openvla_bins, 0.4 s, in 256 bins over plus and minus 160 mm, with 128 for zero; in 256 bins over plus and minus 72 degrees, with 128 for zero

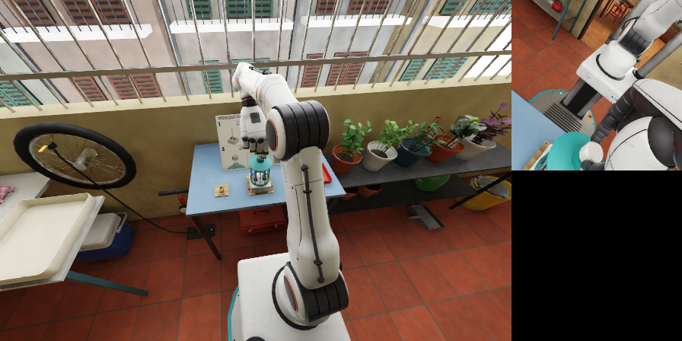R 22 -77 739, 2 65 76, 25 73 -63, 13, tips 21 43 176, 22 91 177, 10 64 89, -14 61 80, -31 59 72. Base. Head -9 49. Camera 1615, 0 -66 -75

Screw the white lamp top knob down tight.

129 128 128 128 151 154 0 128 128 128 128 128 128 128 128 128 128 128 128 128 128 128 128 128 128 128 128
